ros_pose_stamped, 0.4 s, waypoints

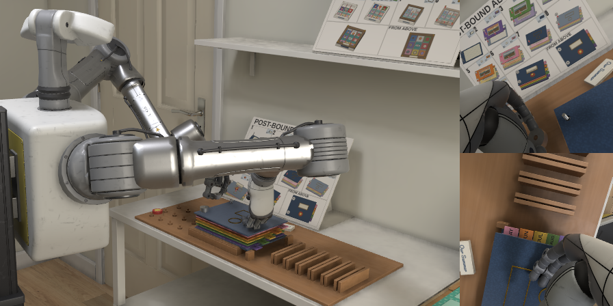R 604 60 120, 19 88 -44, -10 -43 -90, 39, tips 14 23 134, 25 78 136, 6 78 136, -11 79 131. L 610 254 90, 0 -1 -100, -95 -31 0, 11, tips 16 -31 122, 18 -68 123, 7 -49 68, -11 -47 60. Base. Camera -328 -1236 697, 53 81 -26, 84 -54 3
right_pose: {position: {x: 0.6038, y: 0.0604, z: 0.1203}, orientation: {x: -0.844, y: 0.092, z: -0.057, w: 0.526}}
right_gripper: {position: 0.0393}
right_thumb: {thumb_x: 0.0140, thumb_y: 0.0227, thumb_z: 0.1341}
right_index: {index_x: 0.0247, index_y: 0.0783, index_z: 0.1355}
right_middle: {middle_x: 0.0065, middle_y: 0.0781, middle_z: 0.1356}
right_ring: {ring_x: -0.0111, ring_y: 0.0791, ring_z: 0.1315}
left_pose: {position: {x: 0.6100, y: 0.2541, z: 0.0905}, orientation: {x: 0.810, y: -0.587, z: 0.004, w: 0.002}}
left_gripper: {position: 0.0115}
left_thumb: {thumb_x: 0.0165, thumb_y: -0.0309, thumb_z: 0.1218}
left_index: {index_x: 0.0182, index_y: -0.0682, index_z: 0.1229}
left_middle: {middle_x: 0.0067, middle_y: -0.0489, middle_z: 0.0677}
left_ring: {ring_x: -0.0109, ring_y: -0.0470, ring_z: 0.0604}
base: {forward: 0.0000, left: 0.0000, turn_left: 0.000}

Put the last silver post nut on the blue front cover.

right_pose: {position: {x: 0.6034, y: 0.0596, z: 0.1128}, orientation: {x: -0.842, y: 0.092, z: -0.058, w: 0.529}}
right_gripper: {position: 0.0506}
right_thumb: {thumb_x: 0.0138, thumb_y: 0.0228, thumb_z: 0.1341}
right_index: {index_x: 0.0246, index_y: 0.0783, index_z: 0.1355}
right_middle: {middle_x: 0.0069, middle_y: 0.1018, middle_z: 0.1371}
right_ring: {ring_x: -0.0111, ring_y: 0.0792, ring_z: 0.1315}
left_pose: {position: {x: 0.6155, y: 0.2296, z: 0.0997}, orientation: {x: 0.946, y: -0.325, z: -0.002, w: -0.003}}
left_gripper: {position: 0.0000}
left_thumb: {thumb_x: 0.0163, thumb_y: -0.0351, thumb_z: 0.1202}
left_index: {index_x: 0.0189, index_y: -0.0636, index_z: 0.1213}
left_middle: {middle_x: 0.0067, middle_y: -0.0481, middle_z: 0.0684}
left_ring: {ring_x: -0.0109, ring_y: -0.0471, ring_z: 0.0604}
